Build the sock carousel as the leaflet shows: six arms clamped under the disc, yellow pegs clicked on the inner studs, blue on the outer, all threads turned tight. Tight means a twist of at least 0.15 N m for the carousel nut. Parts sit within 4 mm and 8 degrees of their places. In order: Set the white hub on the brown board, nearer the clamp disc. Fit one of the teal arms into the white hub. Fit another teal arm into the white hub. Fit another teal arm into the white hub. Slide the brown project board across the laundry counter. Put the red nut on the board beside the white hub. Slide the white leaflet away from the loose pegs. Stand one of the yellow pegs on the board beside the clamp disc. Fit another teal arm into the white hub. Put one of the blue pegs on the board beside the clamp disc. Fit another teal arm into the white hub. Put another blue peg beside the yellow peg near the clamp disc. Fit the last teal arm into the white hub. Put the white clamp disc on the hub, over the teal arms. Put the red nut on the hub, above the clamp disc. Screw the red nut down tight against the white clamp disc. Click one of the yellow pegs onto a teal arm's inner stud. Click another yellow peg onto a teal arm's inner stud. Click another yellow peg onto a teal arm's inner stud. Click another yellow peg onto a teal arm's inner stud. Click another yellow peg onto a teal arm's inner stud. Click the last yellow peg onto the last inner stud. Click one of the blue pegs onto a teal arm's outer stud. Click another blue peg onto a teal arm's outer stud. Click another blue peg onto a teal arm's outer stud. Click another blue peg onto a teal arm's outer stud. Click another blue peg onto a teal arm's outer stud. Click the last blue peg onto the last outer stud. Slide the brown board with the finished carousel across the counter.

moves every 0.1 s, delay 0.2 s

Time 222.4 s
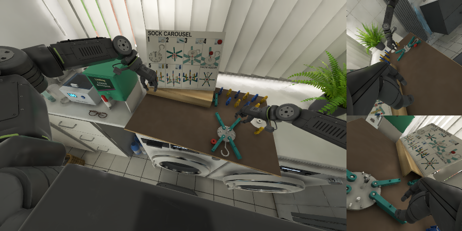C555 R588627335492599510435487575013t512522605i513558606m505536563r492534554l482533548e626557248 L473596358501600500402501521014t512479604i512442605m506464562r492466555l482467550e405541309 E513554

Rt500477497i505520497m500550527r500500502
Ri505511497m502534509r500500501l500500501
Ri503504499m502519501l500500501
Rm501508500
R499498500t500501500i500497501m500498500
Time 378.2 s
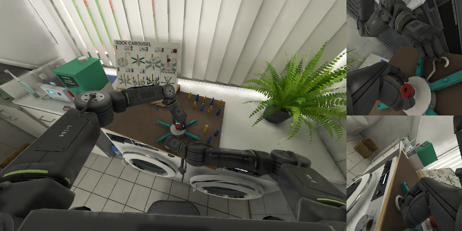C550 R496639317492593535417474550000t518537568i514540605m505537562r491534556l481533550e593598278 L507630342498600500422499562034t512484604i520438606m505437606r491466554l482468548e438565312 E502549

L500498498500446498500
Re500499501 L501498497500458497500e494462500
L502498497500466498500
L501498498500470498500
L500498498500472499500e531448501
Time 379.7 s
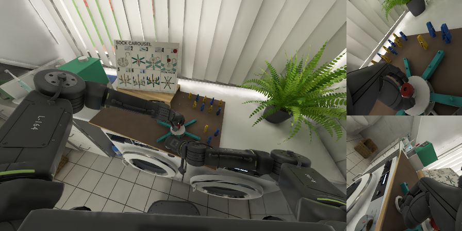C550 R496639318492593535417474550000t518537568i515540604m505537562r491534556l481533550e593598279 L507630343500600499434499425034t512484604i520438606m505437606r492466555l482468550e427549311 E502549

L501499499501453500500t500495500i500506500m500505500
L501499498501473500500i500506500m500505500e523501504
Lt500496500i500507500m500506500
Lt500496500i500507500m500506500
Ri499502501 Lt500496500i500502499m500503499
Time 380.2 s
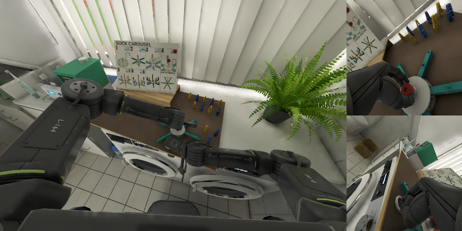C550 R496639318492593535417474550000t518537568i515541604m505537562r491534556l481533550e593598279 L507630343501600499500499400025t512480604i520443606m505441606r492466555l482468550e437555313 E502549

Ri500499500 L499499498t501496499i500504499m500502499
Lt501488496i499507497m500506497r500500498l500499499
Lt502481494i498511496m500510496l501500498
Lt502480493i498511496r500500497l501500498
L499499499500504500500t502480494i498511497m499510496l501500498
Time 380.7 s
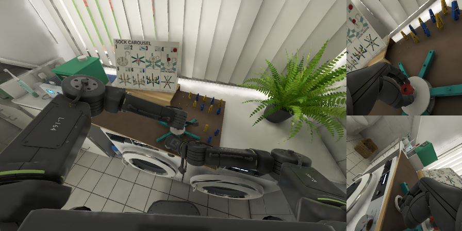C550 R496637317492593535417474550000t518537568i514540605m505537562r491534556l481533550e593598279 L507628343501600500503500400020t513478604i520447606m505444605r492466555l482467550e438553313 E502549

L499499499500522500500r500500498l501500498
L499500499500543500500r500500498l500500498e473489496
L499500499500559500500r500500498l500500498
L499500498501564500500e475477494
L498499498501556499500t501480493r500500498l500499498
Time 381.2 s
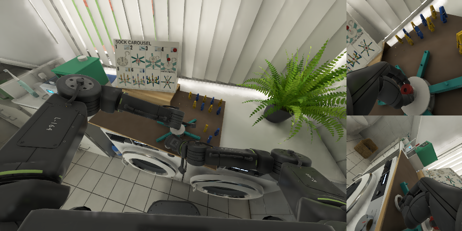C550 R496638318492593535417474550000t518537568i514540605m505537562r491534556l481533550e593598279 L507629343501600499483499401019t513478604i520448606m505446605r492466551l483467546e434552312 E502549

L498499499501543499500
L499500499500534499500e503481499
L499500499500529499500t500480493r500499499l500499499
L499500499500527499500e522473501
L499499501500525500500
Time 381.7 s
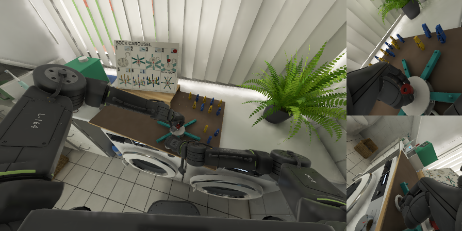C550 R496639318492593535417474550000t518537568i514540605m505537562r491534556l481533550e593598279 L507630342500600499422499438018t514477604i520448606m505445605r492466549l482466544e429544311 E502549

L500499501501524500500
L500499501501524499500r500499499
L499499499500525499500
L498499499500525499500
L499500499500528500500
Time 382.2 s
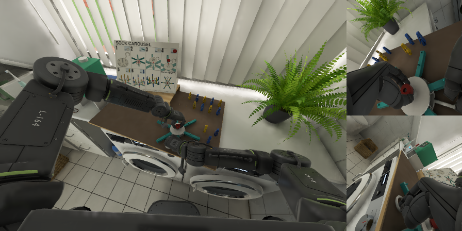C550 R496639318492593535417474550000t518537568i514540605m505537562r491534556l481533550e593598279 L507630343499600500405499469018t513477604i520448606m505445605r492465548l482465543e430543311 E502549

L499500499500540500500
L500500498500554500500
L500500498499564499500e540531505
L500499497499564498500
L501499497499546498500
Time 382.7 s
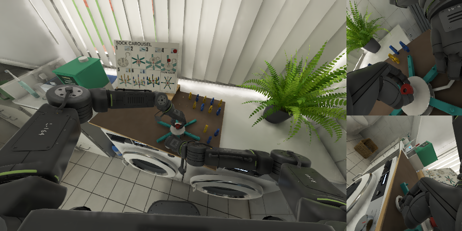C550 R496639318492593535417474550000t518537568i514541605m505537562r491534556l481533550e593598279 L507630343498600500402498517018t513477604i520448606m505445605r492465547l482465543e428560311 E502549

L501499497499525499500
hold
Lt500480494r499499499l500499500
hold
Lt500481494m500509497
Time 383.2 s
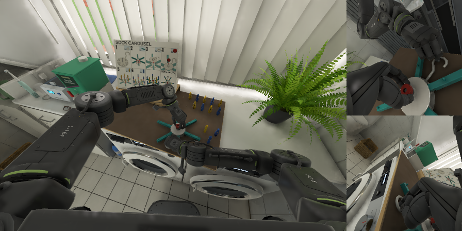C550 R496638317492593535417474550000t518537568i514540605m505537562r491534556l481533550e593598278 L507630342500600499427501569018t513477604i520448606m505445605r492465547l482465543e440565312 E502549

Lt500491498i499505499m500504499
Lt501500500i500499500m500500499r501501500l500501500
Lt501501500i500499500m500499500
Lt501501500i500498500m500499500
Lt500502500i500498500m500498500
Lt500503500i500497500m500497500
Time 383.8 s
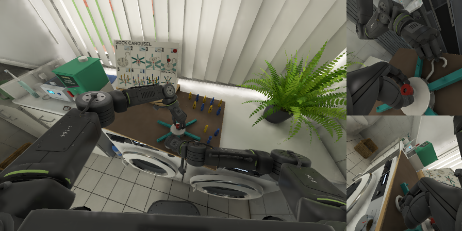C550 R496638317492593535417474550000t518537568i514540605m505537562r491534556l481533550e593598279 L507630342500600499428500569023t512480604i520445606m505443605r492465547l481465543e441565312 E502549

Lt500506500i500491500m500494500r500501502l501501502
Lt500503500i500493499m500496500r500501505l501501505
Lm501497500l500500504
Ll500500502
L500499500501487500500r499500503l500500501e490495500
L501499501501465501500l500500501
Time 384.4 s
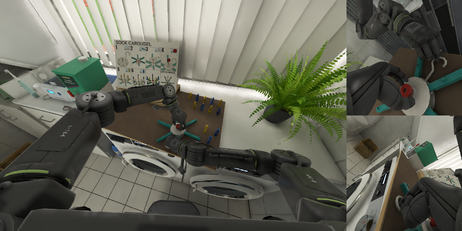C550 R496638317492593535417474550000t518537568i514540605m505537562r491534556l481533550e593598279 L507630342500600499428500569034t512484604i520438605m505437605r492466551l482466547e441565312 E502549

L501499502501446501500r500500502l500500501e461482496
L501499500500436500500r500500502l500500501
L500497499500439499500
Re500499501 L501497498500449498500l500500501e487459499
L502497497500459497500
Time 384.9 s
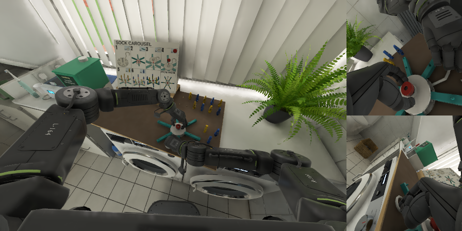C550 R496639317492593535417474550000t518537568i514540605m505537562r491534556l481533550e594598279 L507630343497600500402497518034t512484604i520437605m506437605r492466555l482466548e431560311 E502549

L502499497501464498500e528438502
L500499497500469499500e543438501
L498498497499475499500
L498498497499480499500e503492499
L499499497499482499500
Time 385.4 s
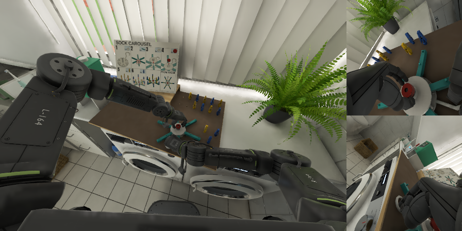C550 R496639318492593535417474550000t518537568i514540605m505537562r491534556l481533550e593598279 L508630343498600500407498462034t512484604i520437605m506437605r491466555l481466549e434539311 E502549

L499499499500483499500
L499499500501483499500
L500499500501483500500
L500499500501483500500
L500499500501483500500
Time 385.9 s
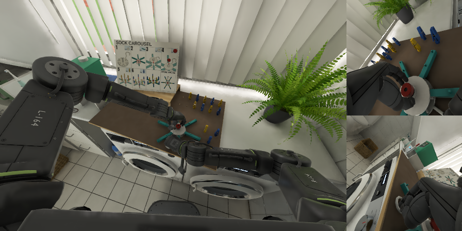C550 R496639318492593535417474550000t518537568i514540605m505537562r491534556l481533550e594598279 L508630342500600498420499441034t512484604i520437605m506437605r491466555l481466549e432541311 E502549

L500499499500470500500
L499499499500454500500e509524504
L500499499500441500500e521523505
L500499499501435500500t500499500i500501500m500502500l501501501e535515507
L501499499502449500500t500495500i500504500m500505500
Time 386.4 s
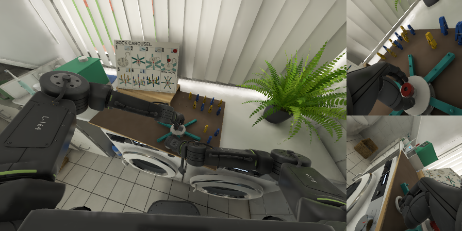C550 R496639318492593535417474550000t518537568i514540605m505537562r491534556l481533550e594598279 L507630343500600498451498413034t512484604i520437605m506437605r491466555l481466549e429549311 E502549

L500499498502469501500m500505500
Lt500496500i500504500m500505500
Lt500496500i500504500m500505500
Lt500501500i500504500m500505500
L500499499500500500500i500504500m500501499
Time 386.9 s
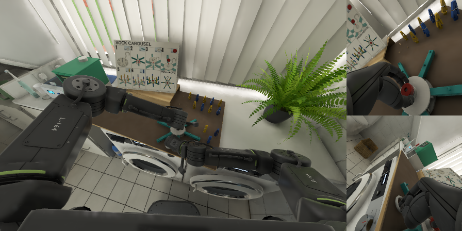C550 R496638318492593535417474550000t518537568i514540605m505537562r491534556l481533550e593598279 L507629343501600499503499400025t512480604i520442605m506443606r491466555l482467550e438553313 E502549

Lt500498500i500499500m500502499
Lt501489498i499503499m499506498r500500499l500500499
Lt502481495i499507498m499509497r500500497l500500498
L499500499500502500500t502479493i499509497m499511495l501500498
L499500499500518500500m500512495l501500498e490493499
L499500499500539500500t501485496i499506499m500510497r500500498l501500498
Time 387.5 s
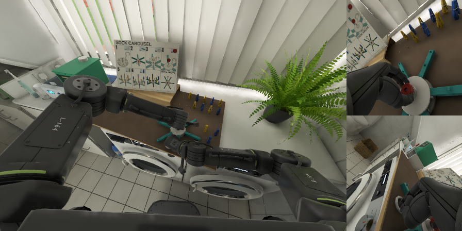C550 R496638318492593535417474550000t518537568i514540605m505537562r491534556l481533550e593598279 L508629343500600499504499400020t513478604i520445605m505445605r492466554l482467549e439553313 E502549

L499500499500556500500t500485496r500500498e468484494
L498500498500564500500t500483495i499506498m500510496r500500498l500500498
L498500498500558499500t500480494i499508498m500511496r500500498l500500498e483477495
L498500499500546499500t500480493i499508497m500511495r500500498e492481497
L498500499500535499500r500500498l500499498
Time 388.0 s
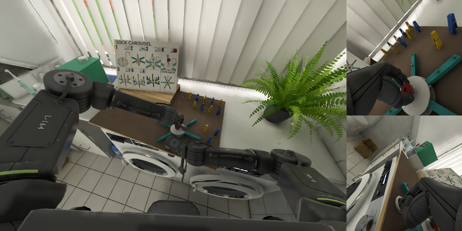C550 R496638318492593535417474550000t518537568i514540605m505537562r491534556l481533550e594598279 L508629343499600499446498416019t513478604i520446605m505445605r492466551l482467546e431548312 E502549

L499500498500529499500m499512495r500499498e509481500
L499500498500527499500e522474501
L499500500500525499500e520480501
L499500501501524499500e501505501
L500499501501524499500
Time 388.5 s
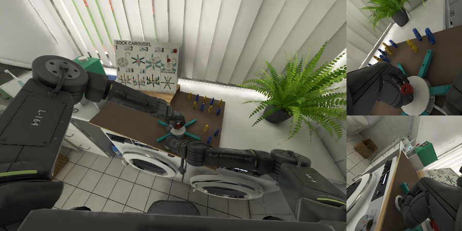C550 R496639318492593535417474550000t518537568i514540605m505537562r491534556l481533550e593598279 L507630342499600498412498452019t513477604i520446604m505445605r492466548l482466544e432540311 E502549

L499500499501525500500
L498500499500525500500
L498500499499526500500t498480494i499508498r500499499l500499499
L499500499499536500500
L498500498499550500500
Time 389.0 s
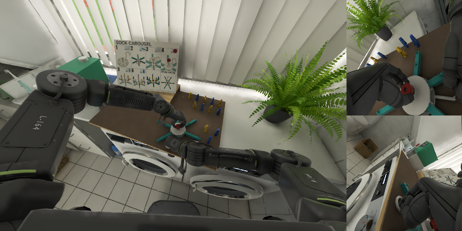C550 R496639318492593535417474550000t518537568i514540605m505537562r491534556l481533550e594598279 L507630343498600500401498484019t514477604i520446604m505445605r492466548l482466543e428548311 E502549

L498500498499562499500e533537504
L498500498499566498500e547524506
L500500497499552498500
L500499497499531499500
hold
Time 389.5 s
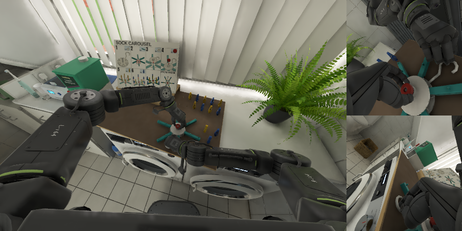C550 R496639318492593535417474550000t518537568i514540605m505537562r491534556l481533550e593598279 L507630343498600501416498555019t512477604i520446605m505445605r492465547l482465543e434563312 E502549

hold
L500500498t499485495i499505498m501510496r499499500
Lt499486496i499504499m501509497
Lt500486496
Lt500491498i500502500m499506498
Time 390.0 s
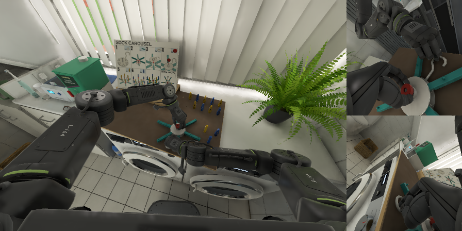C550 R496638317492593535417474550000t518537568i514540605m505537562r491534556l481533550e593598279 L507630342499600500428499569019t511478604i520447604m505445605r491464547l482465543e441564312 E502549

Lt500498500i500501500m499501500
Lt500501500i500499500m500499500
Lt500501500i500498500m500499500
Lt500501500i500498500m500498500
Lt500502500i500497500m500497500
Lt501505500i500494500m500494500r500500501l500501502
Lr501502505
Lt501502500r500501504l501501505
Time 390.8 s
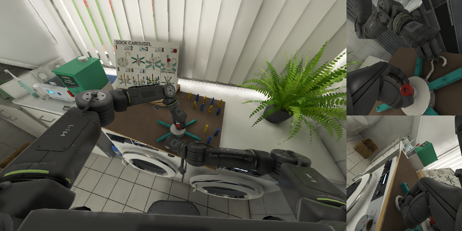C550 R496638317492593535417474550000t518537568i514540605m505537562r491534556l481533550e593598279 L507630342499600500428499569027t511481605i520443605m505441606r491464547l482465543e441564312 E502549

Lt501500500i500498501r500503504l500500503
L500499499500492500500r500502503l500500502
L500499500500472499500i500499500l500500501e478495499
L500499501500452499500l500500501
L499499501500438499500r500499501l500500501
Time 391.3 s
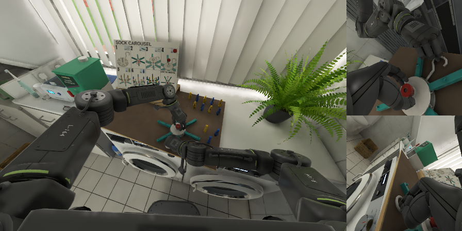C550 R496638317492593535417474550000t518537568i514540605m505537562r491534556l481533550e593598279 L507630342499600500425499566034t512484605i520438606m505437606r492467553l482466547e440564312 E502549

L500498499500437498500l500500501e465469495
L501498498500445498500r500499501
L502497497500455497500l500500501
L502498497500461498500r500500501e526438503
L500498497500467498500e547430501
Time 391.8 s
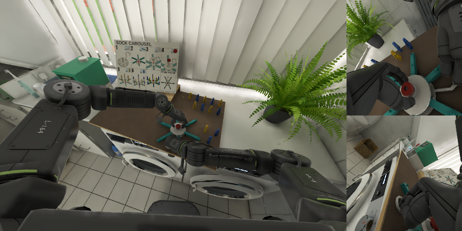C550 R497639318492593535417474550000t518537568i514540605m505537562r491534556l481533550e594598279 L507630343498600500400498493034t512484605i520437605m505437606r492466555l482466549e428555311 E502549

L498498497499475499500l501501501
L498498496499481499500e515481499
L499498497499485499500e488509500
L499499499500486499500
L498499500501486499500
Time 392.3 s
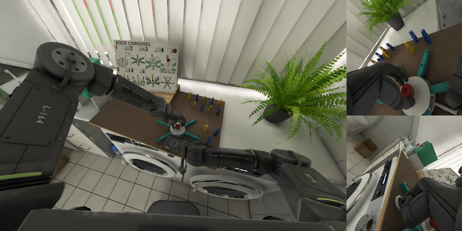C550 R496639318492593535417474550000t518537568i514540605m505537562r491534556l481533550e593598279 L507630343499600499411499455034t512484605i520437605m505437606r492467556l482467550e438534311 E502549

L499499500501486500500
L500499499501486500500
L500499499500487500500
L500499499500487500500
L500499499500487500500
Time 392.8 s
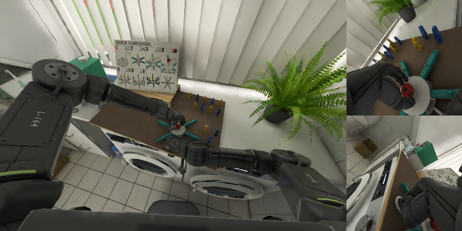C550 R496639318492593535417474550000t518537568i514540604m505537562r491534556l481533550e593598279 L507630343500600499421500438034t512484605i520437605m505437606r492467556l482467550e430542311 E502549

L500500499500474500500
L500500499500457500500e507523503
L500500499501442500500
L500499500501435500500t500498500i500501500m500502500e534516507
L500498499502447500500t500494500i500505500m500506500
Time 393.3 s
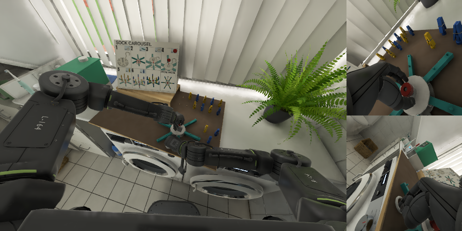C550 R496639318492593535417474550000t518537568i514540605m505537562r491534556l481533550e594598279 L507630343500600498449499414034t512484605i520437605m505437606r492467556l482467550e429549311 E502549

L500498498502468501500
Lt500495500i500505500m500506499
Lt500495500i500505500m500506499
L499500499500499500500t501500500i500505500m500501500
L500500499i500503500
